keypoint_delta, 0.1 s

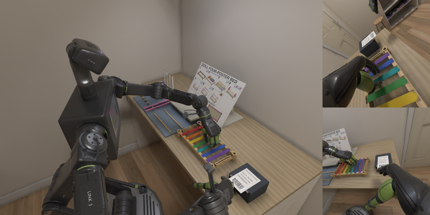R 134 659 446, -32 66 68, 94 18 28, 96, tips 15 -12 123, 21 106 124, 4 106 125, -13 107 122, -28 104 102. L 197 767 752, 1 100 -1, -49 2 87, 23, tips 15 -28 124, 24 -64 126, 6 -68 127, -10 -40 63, -21 -40 57. Base. Camera 839, -4 57 82, 100 7 0

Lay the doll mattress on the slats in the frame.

R500499500499501500499501500 L496480520494500502505500498t500499500i500498500m500502499r500500502l500500501 B500500500
